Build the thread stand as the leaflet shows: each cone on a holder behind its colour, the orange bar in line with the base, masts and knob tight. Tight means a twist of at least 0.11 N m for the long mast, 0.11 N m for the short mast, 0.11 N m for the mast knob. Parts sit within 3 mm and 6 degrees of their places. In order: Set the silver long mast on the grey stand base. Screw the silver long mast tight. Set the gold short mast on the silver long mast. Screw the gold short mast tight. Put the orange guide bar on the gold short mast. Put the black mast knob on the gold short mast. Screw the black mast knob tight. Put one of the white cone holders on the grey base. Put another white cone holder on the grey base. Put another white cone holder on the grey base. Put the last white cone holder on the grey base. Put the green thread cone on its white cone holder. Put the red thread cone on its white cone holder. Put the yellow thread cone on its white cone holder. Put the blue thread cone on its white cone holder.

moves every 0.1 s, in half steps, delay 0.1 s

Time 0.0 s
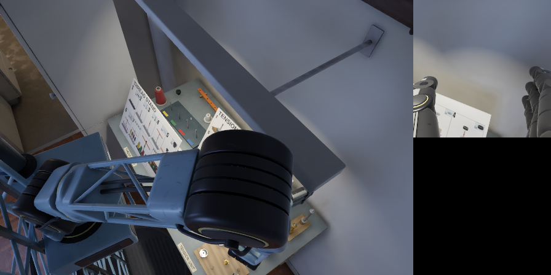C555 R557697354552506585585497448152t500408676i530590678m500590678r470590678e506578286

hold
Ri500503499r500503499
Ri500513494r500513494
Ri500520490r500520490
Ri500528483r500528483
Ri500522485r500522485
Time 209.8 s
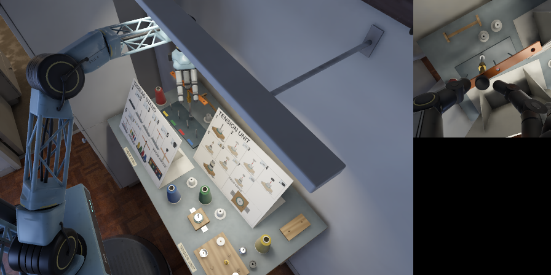C555 R472718474500600501509501400038t500468676i530625657m500529678r470622660e396629388

R528474513506498495500
R543472519513494489500
R558476525516492485500
R573490533522490479500e508498496
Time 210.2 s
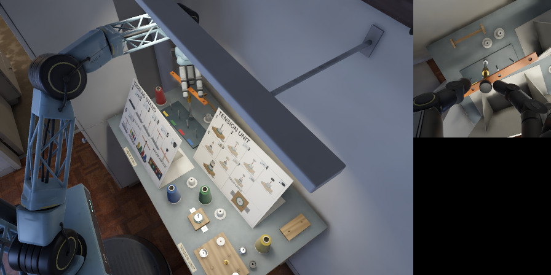C555 R478713477504600506511505401038t500468676i530625657m500530678r470622660e398629388

R579504538529488474500e505494494
R574520534530490475500
R565530523529496477500
R551542515527502483500
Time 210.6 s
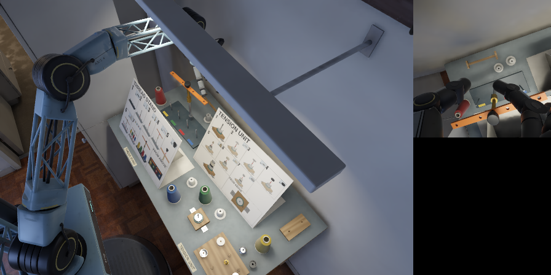C555 R493714484518596524521520404038t500468676i530625657m500530678r470622660e400629387

R536554509524508488500t500499500m500501500
R532570501518518496500
R528586496513526502500
R522592486504530508500
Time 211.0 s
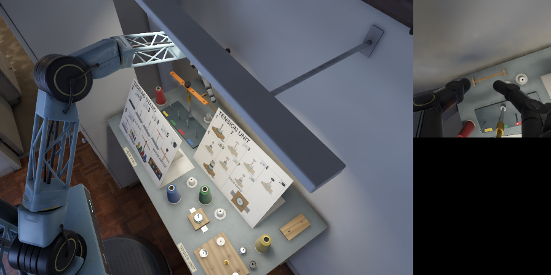C555 R503727487528589537515534407039t500468676i530625657m500530678r470622660e403631388

R516592475492530514500
R511592461479530519500
R510596453472528522500
R502590452469524522500
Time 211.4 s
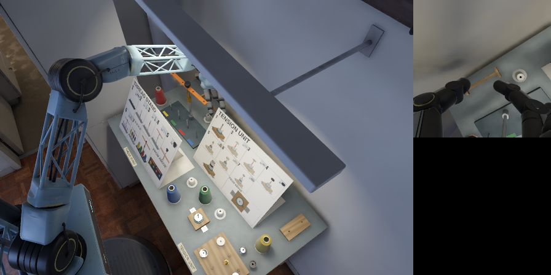C555 R507747480524594523491526404040t500467676i530625657m500530678r470622660e406643397

R501580454470520520500
R500570463474516516500
R500562470479512512500
R499546477483508510500
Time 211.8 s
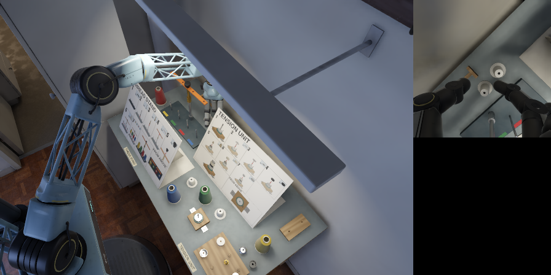C555 R506763471513599501475505403040t500467676i530625657m500530678r470622660e411657404

R500534483488506506500
R499518492
R497506498499500502500
hold
